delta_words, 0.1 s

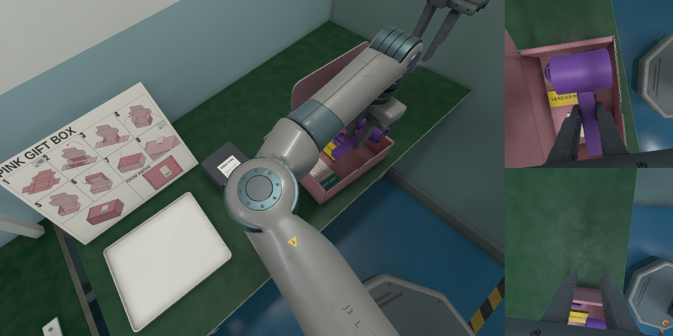R 379 440 556, 0 100 0, 56 0 -83, 35. L 209 556 374, 0 100 0, 56 0 -83, 23. Base. Camera 1441, -10 87 48, 99 12 0

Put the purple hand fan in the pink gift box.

R right 0 tipaway 0 L left 1 down 11 near 1 close 6 B500500500
